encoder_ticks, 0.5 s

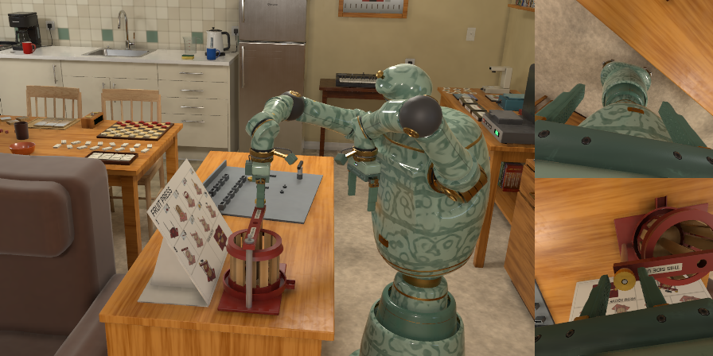R joints 121 7 -103 70 -103 107 -133, 558 -16 219, 1 -1 -100, 34 94 0, 41. L joints 147 24 -105 136 147 -79 121, 288 73 226, 0 0 -100, 0 -100 0, 110. Torso joints 250. Base. Camera 1010 1388 832, -30 -89 -35, -95 31 2
3429,2127,882,2842,878,3260,530,41,3721,2323,854,3595,3725,1151,3426,110,250,0,0,2048

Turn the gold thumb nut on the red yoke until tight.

3434,2126,873,2841,893,3250,335,41,3721,2323,854,3595,3725,1151,3426,110,250,0,0,2048
